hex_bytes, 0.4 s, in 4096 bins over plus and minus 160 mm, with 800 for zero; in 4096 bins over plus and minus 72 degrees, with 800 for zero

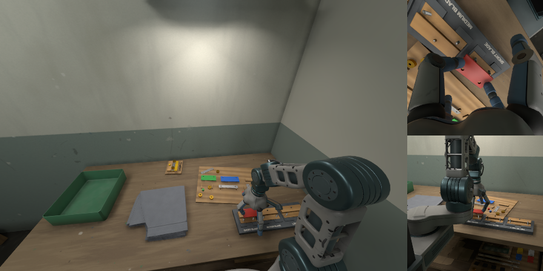R 242 691 389, 0 100 1, -99 0 -12, 62, tips 0 -41 157, 97 0 156, 0 40 157, -98 0 156. Base. Camera 772, 0 52 85, 100 0 0

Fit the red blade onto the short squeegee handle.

90D880836800800800B43800800800800800800800800800800800800800800800
